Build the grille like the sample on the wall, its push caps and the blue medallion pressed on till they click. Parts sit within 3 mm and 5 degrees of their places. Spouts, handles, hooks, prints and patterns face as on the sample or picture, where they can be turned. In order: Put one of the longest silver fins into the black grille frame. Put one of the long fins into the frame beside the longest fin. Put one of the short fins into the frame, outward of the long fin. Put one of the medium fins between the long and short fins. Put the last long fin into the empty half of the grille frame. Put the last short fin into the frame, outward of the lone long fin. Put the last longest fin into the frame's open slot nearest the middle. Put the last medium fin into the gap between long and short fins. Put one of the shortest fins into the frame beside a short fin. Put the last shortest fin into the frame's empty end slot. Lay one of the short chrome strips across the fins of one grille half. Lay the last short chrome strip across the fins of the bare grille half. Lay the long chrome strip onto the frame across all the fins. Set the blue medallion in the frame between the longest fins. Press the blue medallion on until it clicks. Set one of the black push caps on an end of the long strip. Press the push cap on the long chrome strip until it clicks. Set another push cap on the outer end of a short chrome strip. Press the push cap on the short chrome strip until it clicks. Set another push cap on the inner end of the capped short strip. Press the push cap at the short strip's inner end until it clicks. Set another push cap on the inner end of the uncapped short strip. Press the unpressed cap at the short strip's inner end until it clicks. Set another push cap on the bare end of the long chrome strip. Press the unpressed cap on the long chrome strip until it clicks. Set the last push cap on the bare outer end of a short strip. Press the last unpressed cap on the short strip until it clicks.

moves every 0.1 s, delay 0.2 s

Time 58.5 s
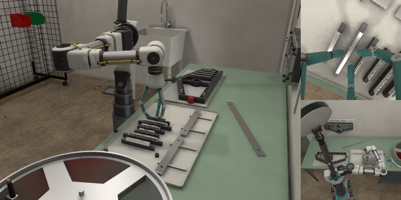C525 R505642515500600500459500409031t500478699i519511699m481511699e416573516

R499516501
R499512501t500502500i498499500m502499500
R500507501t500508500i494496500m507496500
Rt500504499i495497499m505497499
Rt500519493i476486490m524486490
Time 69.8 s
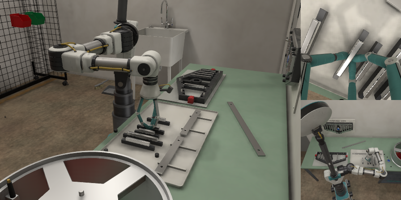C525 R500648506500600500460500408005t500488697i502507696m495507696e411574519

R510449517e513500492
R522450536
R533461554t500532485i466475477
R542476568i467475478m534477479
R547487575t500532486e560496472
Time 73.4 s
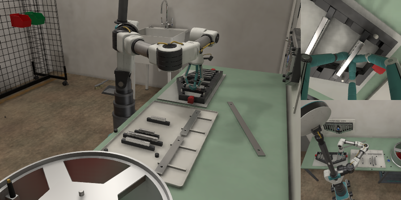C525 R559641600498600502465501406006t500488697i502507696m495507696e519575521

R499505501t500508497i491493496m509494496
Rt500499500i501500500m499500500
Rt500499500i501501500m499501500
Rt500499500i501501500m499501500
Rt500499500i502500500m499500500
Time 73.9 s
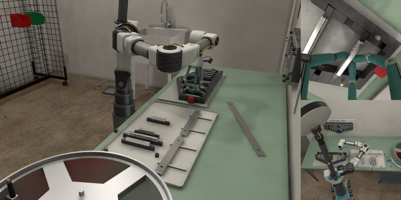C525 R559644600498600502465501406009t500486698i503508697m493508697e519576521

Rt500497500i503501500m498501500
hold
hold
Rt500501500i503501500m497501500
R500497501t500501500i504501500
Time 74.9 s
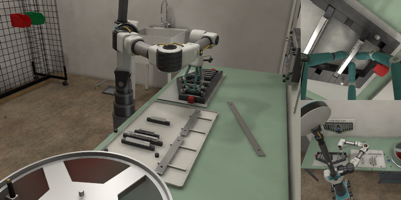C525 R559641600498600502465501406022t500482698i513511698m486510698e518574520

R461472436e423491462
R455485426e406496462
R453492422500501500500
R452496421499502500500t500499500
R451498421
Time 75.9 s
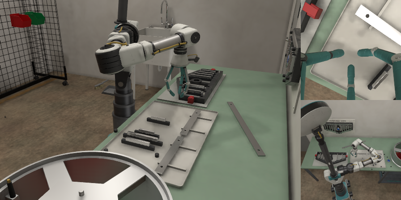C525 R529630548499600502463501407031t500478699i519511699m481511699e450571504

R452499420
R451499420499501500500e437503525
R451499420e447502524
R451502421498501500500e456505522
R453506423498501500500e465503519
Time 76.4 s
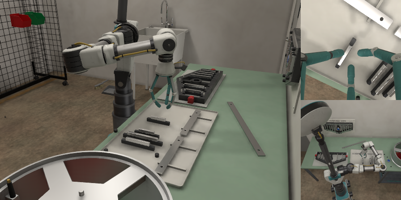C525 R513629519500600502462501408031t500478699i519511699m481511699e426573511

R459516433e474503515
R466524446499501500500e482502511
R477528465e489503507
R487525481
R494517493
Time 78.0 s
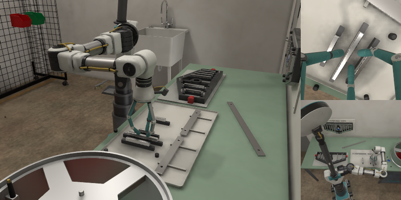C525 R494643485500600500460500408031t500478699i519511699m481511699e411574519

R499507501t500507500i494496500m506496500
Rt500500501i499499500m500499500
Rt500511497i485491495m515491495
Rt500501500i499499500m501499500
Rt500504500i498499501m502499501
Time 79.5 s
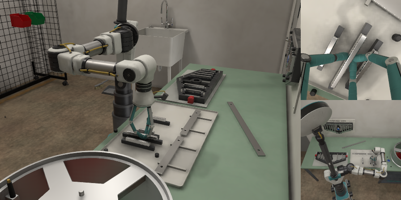C525 R494645486500600500460500408005t500489696i503507696m497507696e411575519

R531462561e520490488
R538477575500500501500e526486485
R542488582
R543495585
R543498586
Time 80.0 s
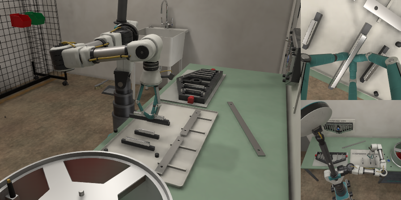C525 R504630504500600500460500408005t500489696i503507696m497507696e418571515

R543499586
R543499586
R543499587502500500500
R543499586
R543499587
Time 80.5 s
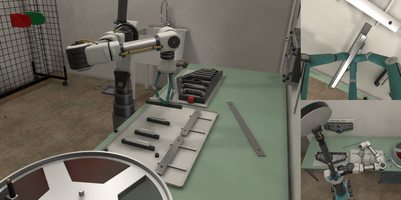C525 R521629536499600499460499408005t500489696i504507696m497507696e442570506

R543499587e603505497
R543499587
R543498586
R543498586
R543499586501500500500
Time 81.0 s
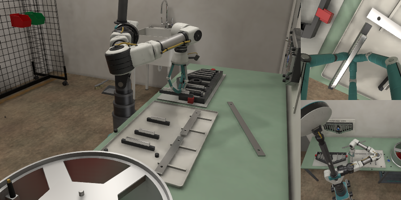C525 R537630569499600501460500408005t500489696i504507696m497507696e484572505

R543499587e597498546
R543499587501500500500e591497554
R543500586e583496560
R542502584e574499563
R537509575e560503559
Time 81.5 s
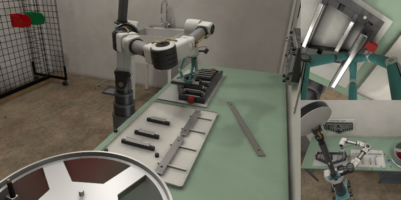C525 R554630602498600501460500408005t500489696i504507696m497507696e524571524

R530516563e545507549
R520521543
R511521524
R504516510
hold
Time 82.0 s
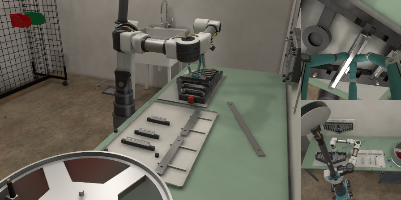C525 R567635627498600501460500408005t500489696i504507696m497507696e542573543

hold
hold
hold
hold
hold
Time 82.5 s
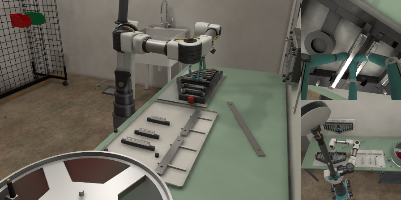C525 R568638628499600502460501408005t500489696i504507696m497507696e542574543

hold
R498499501
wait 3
R499501503498501500500
R499503504497501500500
R500504504497501500500
R500505504
R500506502
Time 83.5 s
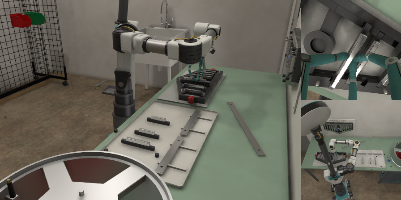C525 R567639629499600500459499409005t500489696i504507696m497507696e543574545

R499507501
R499509501
R499510501
R499509501
R499508501t500532485i463475476m536475476
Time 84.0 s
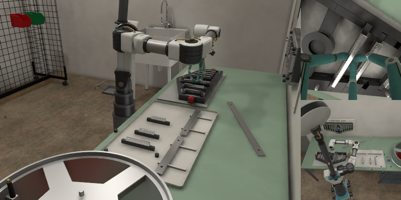C525 R568642629499600499459498409005t500489696i503507696m497507696e543575545

Rt500511496i487491494m513491494
Rt500499500i500500501m500500501
Rt500499500i501501500m499501500
Rt500499500i501501500m499501500
Rt500499499i501500499m499500499
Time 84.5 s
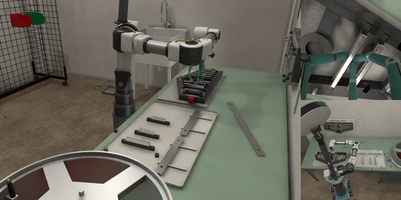C525 R568645629499600499459498409010t500486697i505509697m495509697e543577545

Rt500497499i502501499m498501499
hold
Rt500499500
Rt500499502i506501502m494501502
R499498501t500498503i508501503m492501503
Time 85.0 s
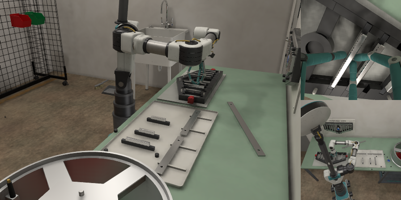C525 R568645629499600499459498409015t500483696i508510696m493510696e543577545

R499490501t500497503i508501503m491501503
R498479499t500496502i506501502m493501502
R492465488i504501501
R484457473t500498500m497500500
R473461453t500499500i502500500
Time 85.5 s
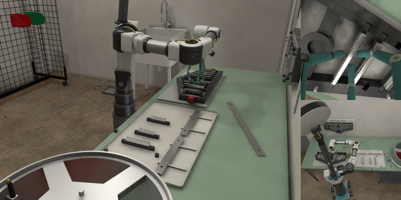C525 R567640628499600499459498409029t500479700i517511700m482511699e543575545

R464471437m499500500
R458484426
R455492421e421499435
R454497420e411501438
R454498421e404501445
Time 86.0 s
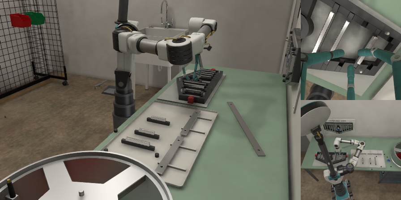C525 R557630608499600499459499409032t500478700i519511700m481511699e530571529

R454499421e396502452
R454499421
R454499420
R454499420
R454498420500500500500
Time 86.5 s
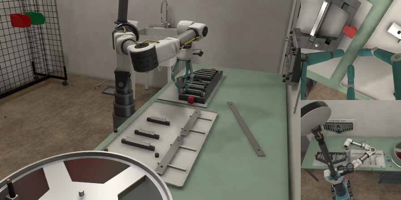C525 R538630573499600500459499409032t500478700i519511700m481511699e485571506

R454498421
R454498420e394500512
R454498420e404500519
R455499420e413503523
R454499420e423503526
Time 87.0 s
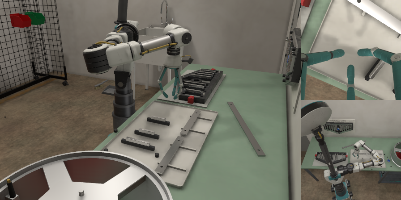C525 R522629542499600500459500409032t500478700i519511700m481511699e443571505

R454499420e433502527
R454499420e444501526
R454499420499499500500e456501523
R454499420e464502520
R454502420e471503517
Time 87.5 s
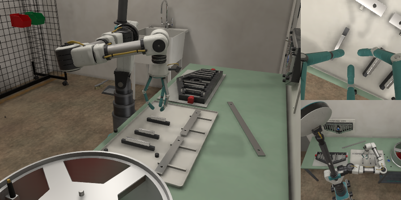C525 R505629511500600501459500409032t500478700i519511700m481511699e417572515

R455507423499500500500e480501513
R461516434e485502510
R469524447499500500500e491502506
R480527466e497504502
R488525481
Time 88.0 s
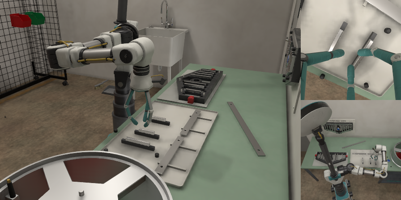C525 R490634482500600501459501409032t500478700i519511700m481511699e409573520

R495517493
hold
hold
R500500501
hold
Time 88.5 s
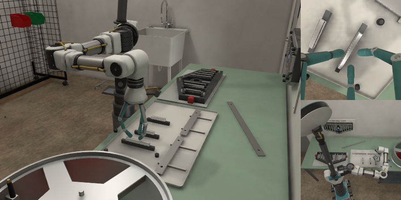C525 R487640477500600500460500409032t500478700i519511700m481511699e408574521

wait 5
R501504501
R501510501
R500515501
R500517501
R499516501
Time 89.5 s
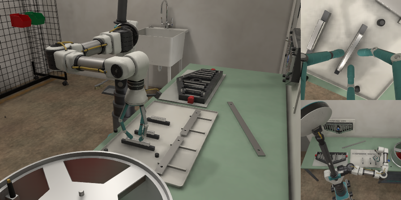C525 R487643477500600500460500409032t500478700i519511700m481511699e408574520

R499513501t500503500i497498500m502499500
Rt500505500i495497500m507496500
Rt500505500m509495500
R500500501t500505500i495497500m504498500
Rt500505500i495497500m503498500
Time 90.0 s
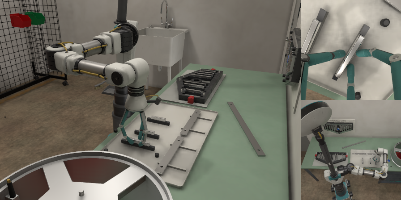C525 R487648477500600500460500409021t500483700i515509700m486508699e408574521

R500499501t500513496i484491494m515491494
Rt500529487i465480481m535479481
Rt500538481i458474472m543474472
R500497501t500530486i470479481m531478481
R500489501t500527489i472480484m528479484e502503499
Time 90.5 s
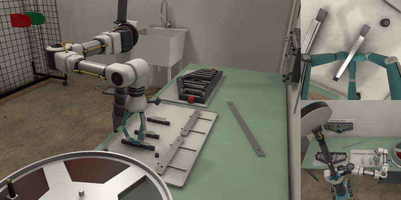C525 R487648477500600500460500409006t500488698i504507697m496507697e408574520

R500478503t500526489i474480484m527479484
R503461508i474480485m526480485
R509449518t500525490i475481486m525481486e504494497
R519450536t500524490i476481486e508495494
R531460555m524481486e513497491
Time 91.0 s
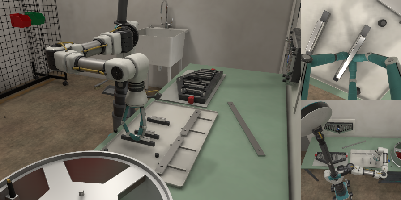C525 R488639479500600500459500409006t500488698i504507697m496507697e408573520

R538475569t500524491i477482487m524481487e516499489
R542487577e522500486
R544494580501500500500e528500483
R544497581t500523491m523482487e533498481
R544499581t500522491i479483488m522483488e541500478
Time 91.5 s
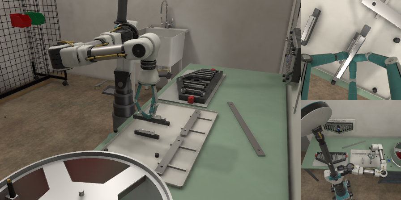C525 R502629503500600499460499409006t500488698i504507697m496507697e415572516

R543499581t500521492i480484489m521483489
R544499581m520484489
R543499581i480485490
R544499581i481485490
R544499581t500520493
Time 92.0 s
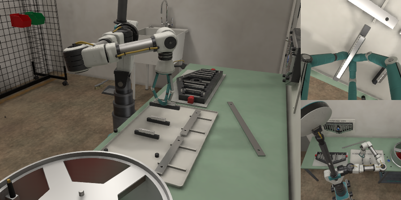C525 R519629533500600500460499409006t500488698i504507697m496507697e436571507

R544498581501500499500
R543499582m519484490
R543498582
R543498582t500519493i482486491m518485491e603501514
R543499581e602499524
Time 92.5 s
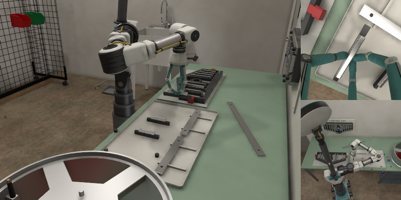C525 R534629561500600500460500408006t500487698i504507697m496507697e465571503

R543499581t500518493i483486491m517486491e598497532
R543500581e593498539
R542503579t500517494i484487492m516486492e585500544
R537510570t500518494e571503544
R530516557e553506537
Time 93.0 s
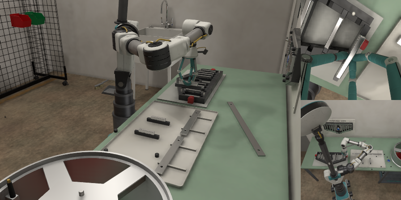C525 R553630595500600500460500409006t500487698i504507697m496507697e513571517

R519520538
R510521521501500499500t500517494i485488492m515487492
R503515509t500516494i486488493m514488492
Rm514488493
hold
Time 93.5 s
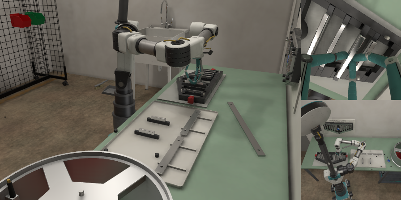C525 R561637610500600500460500409006t500487699i504506697m496507697e528573528

Rt500517494m515488492
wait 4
R498499501
hold
hold
hold
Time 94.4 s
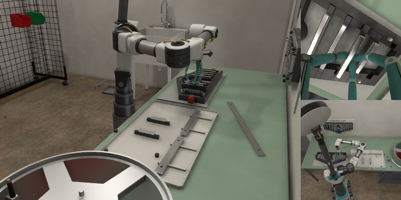C525 R561638610500600501460501408006t500487699i505506697m496507697e527574527

R499501501501501499500
R499503501503502499500
R499504501
R499505501
R500506502
R499507502
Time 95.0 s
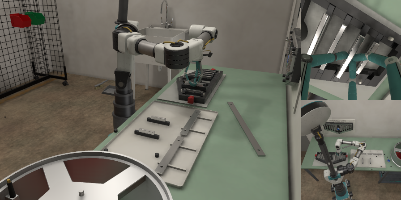C525 R560639610501600503458504409006t500487699i505506697m496507697e526575526

R499509501
R499510501t500516495i486489493m514488493
R499509501
R499507501t500512496i489491495m511491495
R499504501t500504499i496497499m504497499
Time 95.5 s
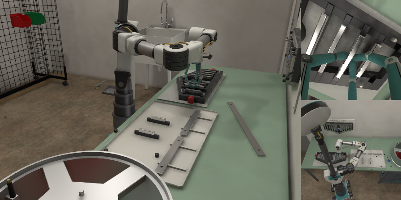C525 R560642610501600504458504409006t500487699i505506697m496507697e526576526

R499502501t500499500i501500500m499500500
Ri501501500m499501500
Rt500499499i502501499m498501499
Rt500498500i502501500
Rt500495500i506503500m493503500
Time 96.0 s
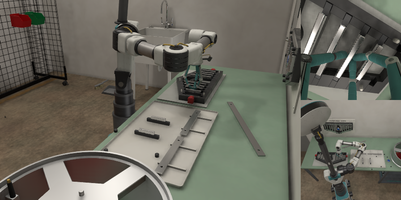C525 R560644610501600504458504409011t500485699i506508698m495508698e525577526

Rt500494500i508502501m491502501
Rt500497500i508501502m491502502
hold
R499497501i503500501m497500501
R499490501
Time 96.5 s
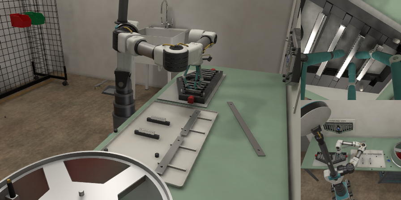C525 R560644610501600504458504409025t500479699i515510699m485510699e525577526

R498479499t500498500i503501500m497501500
R491466489
R482458475i502501500
R470462455499500500500
R461472440
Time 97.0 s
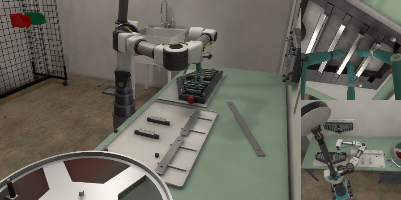C525 R560640609501600504458504409030t500478699i518511699m482511699e525575525

R454484430499499501500e413493455
R451492426
R450496424
R450498424498500501500
R450499424
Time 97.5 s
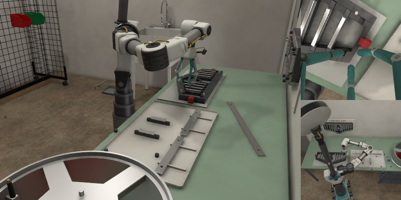C525 R545629584501600503459504409032t500478699i519511699m481512699e492571507

R449499425
R449498425498500501500e390500504
R449499425e393501513
R450502425e402502521
R452507428498499501500e411501525
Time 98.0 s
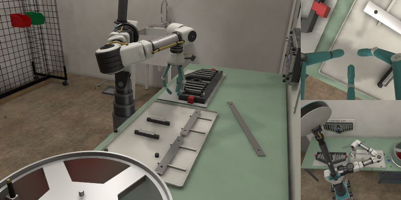C525 R526629554501600502459502409032t500478699i519511699m481512699e449571504

R458516437e428501525
R466523450
R478527467
R487525482
R494517493
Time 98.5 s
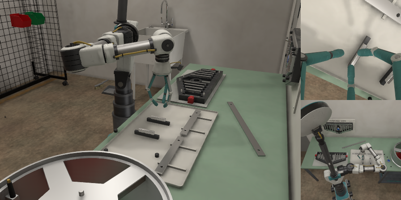C525 R510635529500600501460501409032t500478699i519511699m481512699e422572512

hold
hold
hold
hold
hold
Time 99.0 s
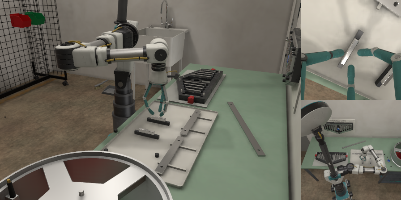C525 R508640525500600500460500409032t500478699i519511699m481512699e420571513

hold
hold
R500498501
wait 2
R500504501
R499510501
R499516501
R499518501
R499516501
